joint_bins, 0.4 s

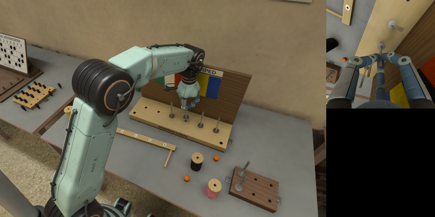R joints 15 20 82 2 68 -15, 498 -137 144, -1 -1 -100, 100 -1 -1, 3, tips 0 -9 145, 8 5 145, -8 5 145. Torso joints 192. Base. Camera -34 -297 753, 59 31 -75, 42 -90 -4

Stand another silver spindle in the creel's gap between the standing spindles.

128 129 129 128 126 128 0 128 128 128 128 128 128 128 128 128 128 128 128 128
